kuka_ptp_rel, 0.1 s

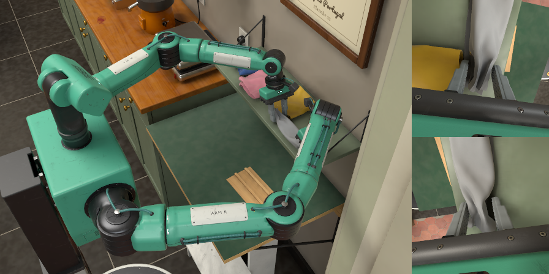R joints 88 25 -83 66 98 -86 -50, 739 -124 340, -1 26 -97, 100 0 -1, 38. L joints 93 18 -93 63 104 -79 -46, 740 52 341, 0 -26 -97, -100 0 0, 38. Torso joints 764. Base. Camera 27 -932 1504, 27 63 -72, 89 -44 -5

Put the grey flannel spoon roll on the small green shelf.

R: PTP_REL {A1 0.25, A2 -0.02, A3 0.17, A4 -0.08, A5 0.09, A6 -0.34, A7 0.01}
R: GRIP(40.7)
L: PTP_REL {A1 0.26, A2 0.03, A3 0.20, A4 -0.01, A5 0.08, A6 -0.36, A7 0.03}
